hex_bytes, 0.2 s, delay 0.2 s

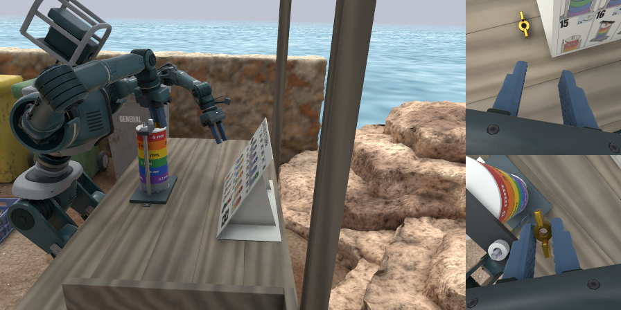R -228 319 1082, 15 97 22, 84 0 -55, 18. L -36 457 1332, 38 89 -23, -49 -1 -87, 35. Base. Camera 613, 1 37 93, 100 -2 0

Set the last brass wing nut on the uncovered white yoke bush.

9C65D87E1800800800FF489F7A7A00849830798AF1800800800
